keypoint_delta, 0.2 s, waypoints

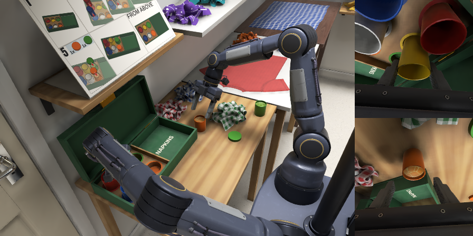R 43 706 891, -36 88 -31, 65 0 -76, 74. L -260 713 644, 1 88 47, -100 0 2, 56. Base. Camera 802, -5 64 77, 100 8 0

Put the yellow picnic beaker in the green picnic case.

R500500500 L500511501505501499496501500 B500500500
